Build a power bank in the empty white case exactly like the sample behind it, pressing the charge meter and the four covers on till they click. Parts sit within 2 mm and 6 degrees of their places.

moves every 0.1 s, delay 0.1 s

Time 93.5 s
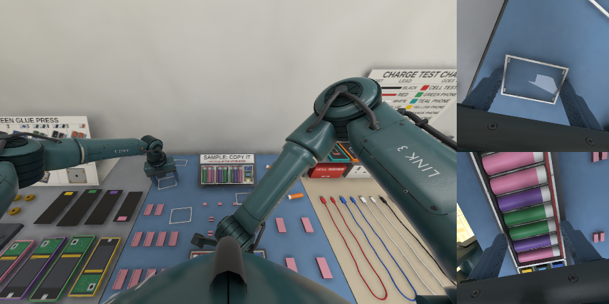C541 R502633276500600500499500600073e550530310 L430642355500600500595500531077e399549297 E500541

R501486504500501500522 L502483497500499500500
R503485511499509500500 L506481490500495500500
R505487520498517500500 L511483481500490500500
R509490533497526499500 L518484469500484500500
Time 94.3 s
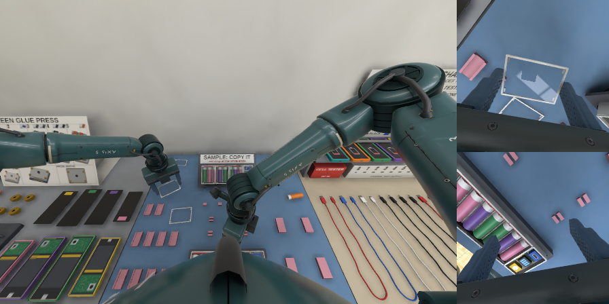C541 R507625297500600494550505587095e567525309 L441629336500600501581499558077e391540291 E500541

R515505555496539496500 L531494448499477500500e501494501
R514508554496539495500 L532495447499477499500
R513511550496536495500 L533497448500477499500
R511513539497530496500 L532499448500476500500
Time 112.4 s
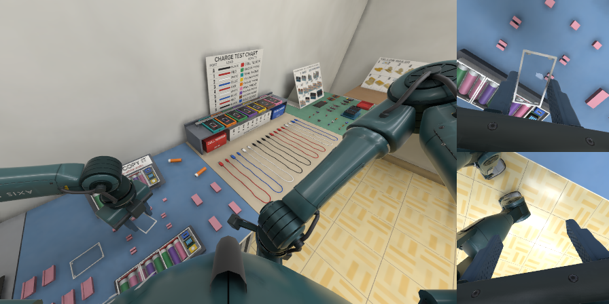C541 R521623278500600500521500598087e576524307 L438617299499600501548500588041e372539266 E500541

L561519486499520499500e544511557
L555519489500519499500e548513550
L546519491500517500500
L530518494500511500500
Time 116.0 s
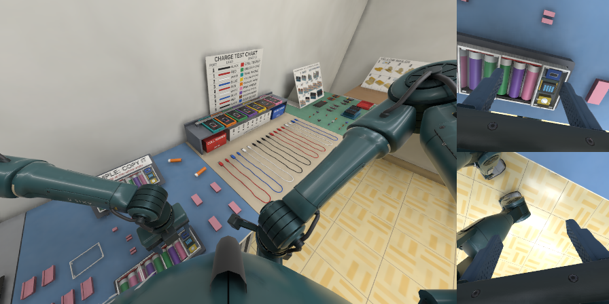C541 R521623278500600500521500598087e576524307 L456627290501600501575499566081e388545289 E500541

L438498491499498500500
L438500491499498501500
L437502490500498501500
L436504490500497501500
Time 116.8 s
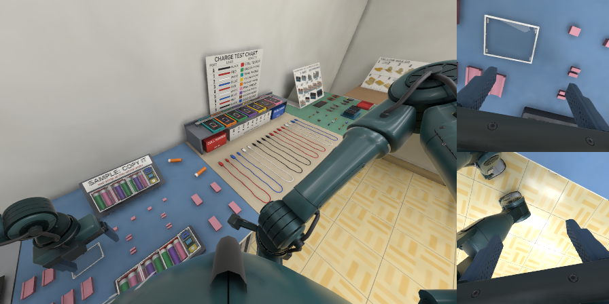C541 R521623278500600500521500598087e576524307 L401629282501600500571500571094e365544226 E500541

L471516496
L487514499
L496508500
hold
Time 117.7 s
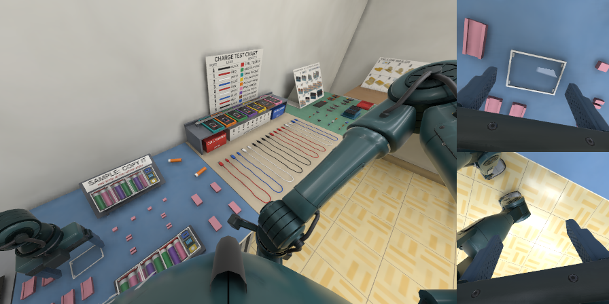C541 R521623278500600500521500598087e576524307 L391636281500600500569500572094e365543221 E500541

L500511502
L501509501
L501506500
L500503500
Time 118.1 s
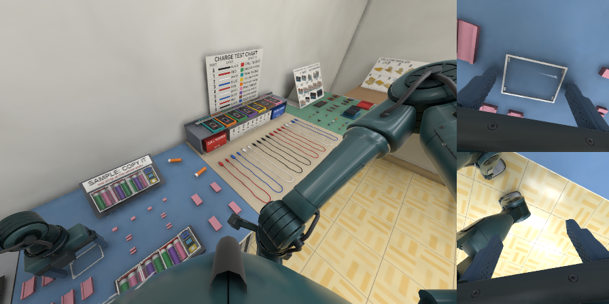C541 R521623278500600500521500598087e576524307 L391640281500600500569500572094e365543225 E500541

hold
hold
L500500500500500500481
hold
hold
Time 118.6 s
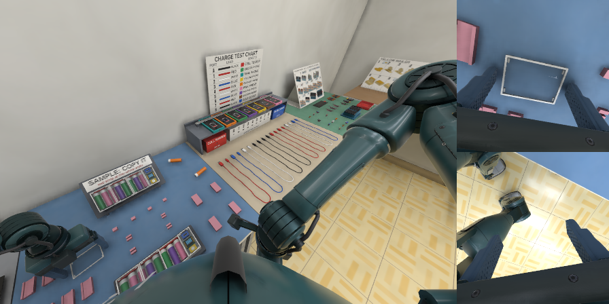C541 R521623278500600500521500598087e576524307 L391641281500600500569500572089e365543225 E500541

hold
hold
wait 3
L501491500
L504483501500498500500
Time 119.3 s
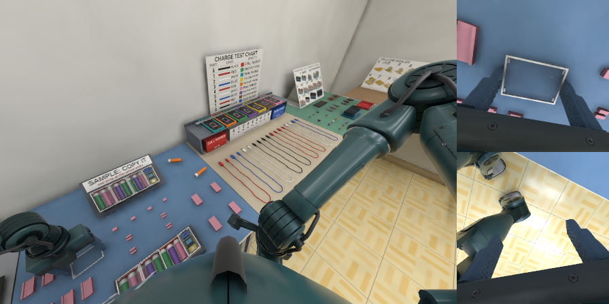C541 R521623278500600500521500598087e576524307 L391641281500600500569500572077e365543225 E500541

L511481505500490500500
L520482509500481500500
L535483513500472500500
L549484515500466500500
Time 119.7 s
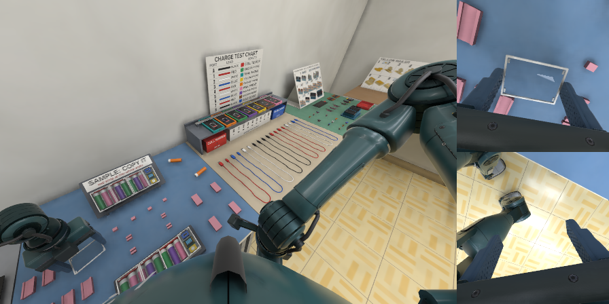C541 R522623278500600500521500598087e576524307 L396633283500600500557500582077e365543225 E500541

L557487513500464499500
L562490510500464499500
L564493504500465500500
L564495500500466500500e519503568
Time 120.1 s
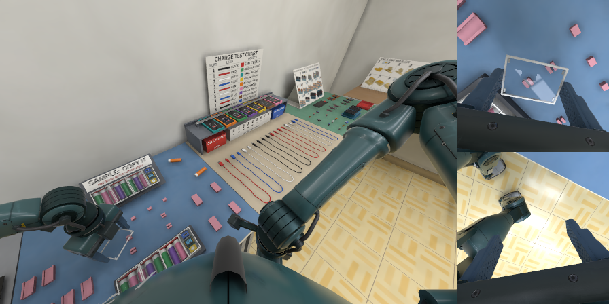C541 R522623278500600500521500598087e576524307 L420627289500600500509500600077e366543246 E500541

L564498494500465499500e527507567
L561501490501465499500e534514562
L550505487501468499500e535518549
L538508488500474499500
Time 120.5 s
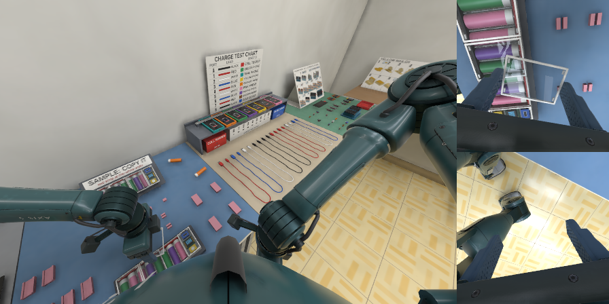C541 R521623278500600500521500598087e576524307 L447626287499600500458500591077e377547275 E500541

L523511492500483499500
L510513496
L503508499500498499500
hold
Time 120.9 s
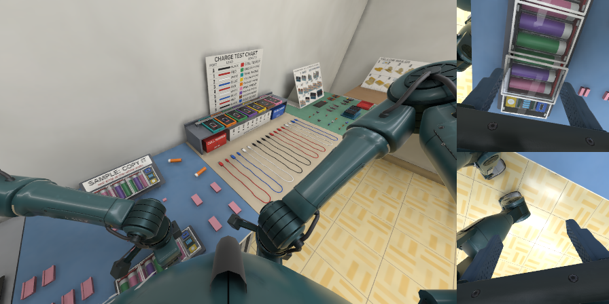C541 R521623278500600500521500598087e576524307 L458631283500600500436500577077e386554285 E500541

hold
L500500500
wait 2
L499501501
L499503502
L499505502
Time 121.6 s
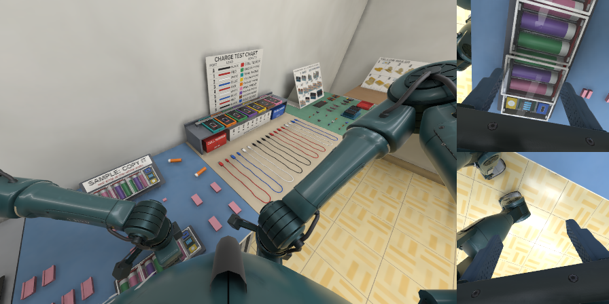C541 R521623278500600500521500598087e576524307 L459631283500600500436500576077e386555285 E500541

L499505501
L500504500
L500503500
hold
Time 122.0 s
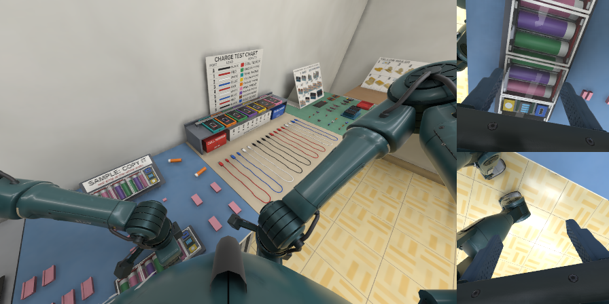C541 R521623279500600500521500598087e576524307 L458633284500600500436500576077e386556285 E500541

hold
L500500500
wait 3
L500500500500500500509
hold
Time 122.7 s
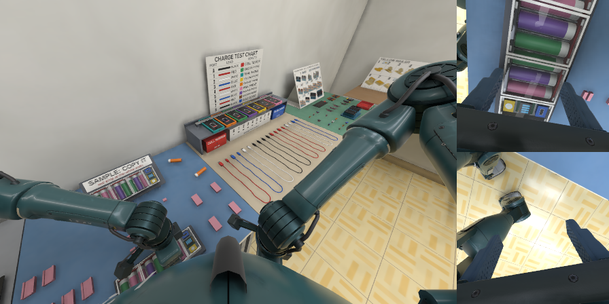C541 R521623278500600500521500598087e576524307 L458633284501600500436500576077e386556285 E500541

hold
hold
hold
L500494501
L499485503
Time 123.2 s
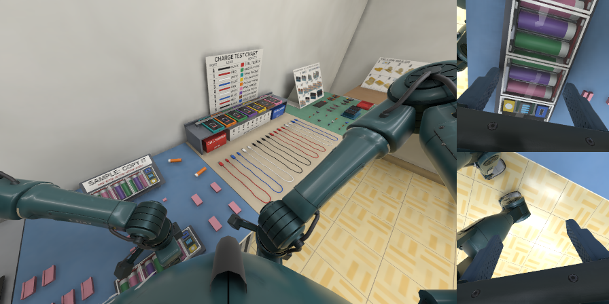C541 R521623278500600500521500598087e576524307 L458633284500600500435500576086e386556285 E500541

L495475510
L491467520
L491468521
L493476516
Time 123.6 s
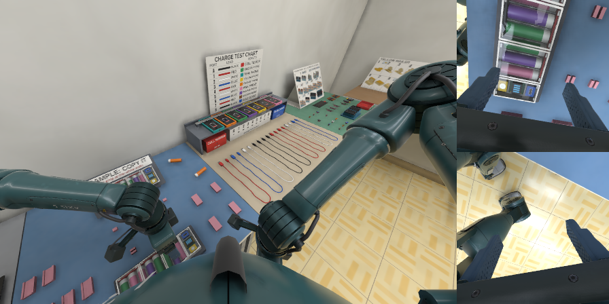C541 R521623278500600500521500598087e576524307 L456621290501600500436500576086e383549283 E500541

L496487509
L499495504
L500499501
hold
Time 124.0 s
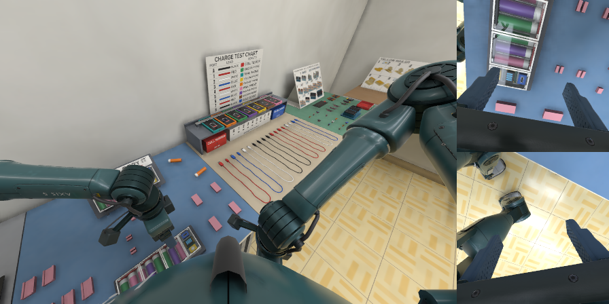C541 R521623278500600500521500598087e576524307 L454616293500600500436500577086e381545281 E500541

hold
hold
hold
hold
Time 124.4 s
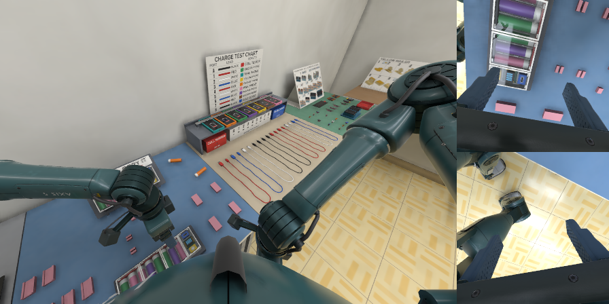C541 R521623278500600500521500598087e576524307 L454616293500600500436500576086e381545281 E500541

hold
hold
hold
hold
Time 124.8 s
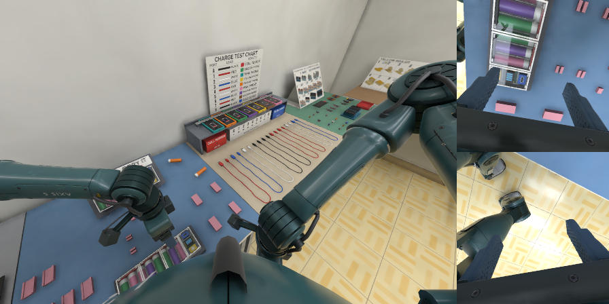C541 R521623278500600500521500598087e576524307 L454616293500600500436500576086e381545281 E500541

done
